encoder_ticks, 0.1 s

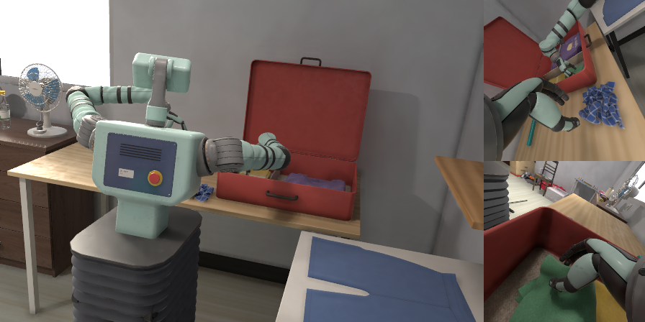R joints 76 45 -57 56 147 -102 -26, 567 -175 68, -33 0 -95, 6 100 -2, 36, tips 13 15 104, 18 64 106, 4 64 105. L joints 97 70 -66 117 116 -68 30, 474 91 243, 0 0 -100, -50 87 0, 37, tips 12 -14 104, 17 -64 105, 3 -64 105. Torso joints 187. Base. Camera -1212 -583 748, 93 21 -31, 25 -97 8
2913,2561,1399,2690,3725,884,1749,36,13,15,104,18,64,106,4,64,105,3153,2850,1300,3382,3367,1279,2386,37,12,-14,104,17,-64,105,3,-64,105,187,0,0,2048

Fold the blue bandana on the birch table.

2912,2567,1400,2702,3718,893,1754,36,13,15,104,18,64,106,4,64,105,3153,2850,1300,3382,3367,1279,2387,37,12,-15,104,17,-64,106,3,-63,105,187,0,0,2048
